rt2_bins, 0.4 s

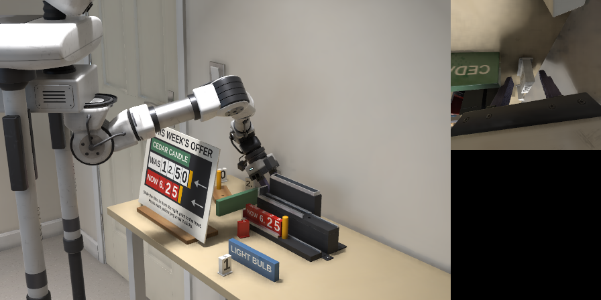R 724 326 30, 49 -32 -81, 53 85 0, 54. Base. Camera 617 -1460 753, -3 95 -31, 100 3 0

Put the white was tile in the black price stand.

0 128 128 128 128 128 127 222 128 128 128
